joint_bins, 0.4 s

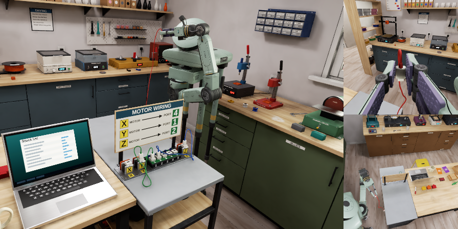R joints -67 103 11 94 26 80 3, 420 -22 575, 7 -98 -18, -100 -7 -1, 17. Torso joints 619. Base. Camera 1693 912 704, -78 -50 -38, -57 82 9

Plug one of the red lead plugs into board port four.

128 128 128 128 128 128 128 1 128 132 135 129
